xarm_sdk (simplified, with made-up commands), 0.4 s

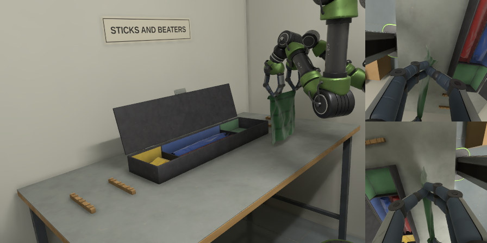R 379 -113 1076, 0 0 -100, -100 4 0, 0, tips 0 -4 145, 12 4 146, -12 5 147. L 379 86 1076, 0 0 -100, 100 4 0, 0, tips 0 8 145, 12 -2 145, -12 -4 147. Base. Camera -291 1261 1295, 72 -65 -24, -68 -72 -8
right.set_servo_cartesian([379.4, -112.7, 1076.4, -179.8, 0.1, -92.2])
right.set_gripper_position(0)
right.move_thumb(0.0, -4.5, 145.1)
right.move_index(11.5, 4.0, 146.0)
right.move_middle(-11.5, 4.8, 147.3)
left.set_servo_cartesian([378.5, 86.1, 1076.3, 179.9, 0.0, 92.4])
left.set_gripper_position(0)
left.move_thumb(0.0, 7.6, 145.2)
left.move_index(11.5, -2.2, 145.4)
left.move_middle(-11.5, -3.5, 147.3)
base.move(0.0, 0.0, 0.0)

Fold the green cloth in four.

right.set_servo_cartesian([376.5, -107.7, 1082.7, -180.0, 0.1, -92.0])
right.move_thumb(0.0, 24.4, 126.0)
right.move_index(11.5, -17.4, 134.3)
right.move_middle(-11.5, -19.0, 133.5)
left.set_servo_cartesian([376.4, 90.8, 1082.7, 180.0, 0.0, 91.9])
left.move_thumb(0.0, -22.0, 126.5)
left.move_index(11.5, 17.5, 133.5)
left.move_middle(-11.5, 20.5, 133.2)
base.move(0.0, -0.1, 0.0)
